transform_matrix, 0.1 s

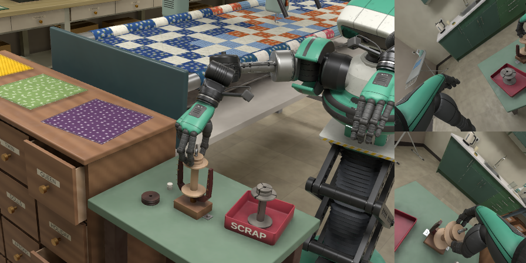R 672 -266 166, -1 -1 -100, 100 -6 -1, 43, tips 15 18 124, 24 75 126, 6 75 125, -10 43 56, -22 42 51. L 525 102 308, 0 0 -100, -100 0 0, 96, tips 15 12 123, 21 -106 124, 4 -106 125, -13 -107 122, -28 -104 102. Base. Camera 1645 346 780, -76 -48 -43, -55 83 6
right matrix: 0.058 0.998 -0.007 0.672 0.998 -0.058 -0.006 -0.266 -0.007 -0.006 -1.000 0.166; gripper: 0.043; thumb: 0.015 0.018 0.124; index: 0.024 0.075 0.126; middle: 0.006 0.075 0.125; ring: -0.010 0.043 0.056; little: -0.022 0.042 0.051
left matrix: 0.000 -1.000 -0.001 0.525 -1.000 0.000 0.000 0.102 0.000 0.001 -1.000 0.308; gripper: 0.096; thumb: 0.015 0.012 0.123; index: 0.021 -0.106 0.124; middle: 0.004 -0.106 0.125; ring: -0.013 -0.107 0.122; little: -0.028 -0.104 0.102
base: 0.000 0.000 0.000

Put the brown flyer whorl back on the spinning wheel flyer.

right matrix: 0.058 0.998 -0.006 0.671 0.998 -0.058 -0.006 -0.266 -0.006 -0.006 -1.000 0.187; gripper: 0.059; thumb: 0.015 0.010 0.124; index: 0.024 0.085 0.126; middle: 0.006 0.083 0.125; ring: -0.010 0.041 0.060; little: -0.022 0.041 0.054
left matrix: 0.000 -1.000 0.000 0.525 -1.000 0.000 0.000 0.102 0.000 0.000 -1.000 0.308
